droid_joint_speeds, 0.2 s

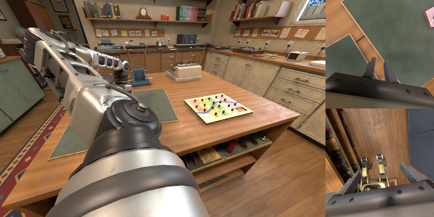R joints 152 40 -109 107 -40 100 -117, 305 -153 331, 0 0 -100, 0 -100 0, 110. L joints 58 132 -90 83 112 -85 -12, 1 652 69, -20 -17 -96, -65 76 0, 24. Torso joints 293. Base. Head 72 35. Camera 67 84 403, 25 78 -57, 95 -31 0

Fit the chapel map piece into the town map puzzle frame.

[0.01, 0.00, 0.00, 0.01, 0.00, 0.00, 0.00, 0.00, 0.00, 0.00, 0.00, 0.00, 0.00, 0.00, -0.01, 0.78, 0.000, -0.304, 0.000, 0.00, 0.00, 0.00]
